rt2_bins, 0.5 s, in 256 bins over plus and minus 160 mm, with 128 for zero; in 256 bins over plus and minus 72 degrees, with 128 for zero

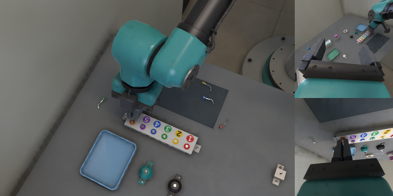R 895 -37 44, 27 17 -95, -52 85 0, 4. L 599 200 293, 97 -7 -24, -17 -89 -42, 94. Camera 968 188 656, -17 -35 -92, -83 55 -6

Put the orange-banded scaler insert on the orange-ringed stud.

0 129 128 119 127 130 128 255 128 128 128 128 128 128 0
